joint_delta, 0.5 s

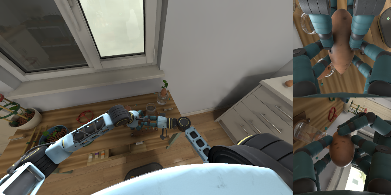R joints -26 16 -3 115 90 -54 -107, 377 -79 217, 45 87 -22, -24 36 90, 31, tips 18 -23 131, 19 24 131, -19 23 131, -19 -23 131. L joints 41 25 -71 114 39 -76 52, 390 -48 213, 23 -39 -89, -87 34 -37, 41, tips 19 28 130, 19 -29 131, -19 -25 131, -19 24 130. Torso joints 832. Base. Camera 126 -21 766, 60 -17 -78, -27 -96 0

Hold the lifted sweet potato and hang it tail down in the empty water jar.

R503498495499495504503481t500529486i500459477m500459477r500540477 L499502501500505503496485t500476492i500538483m500533485r500470486 B500500500
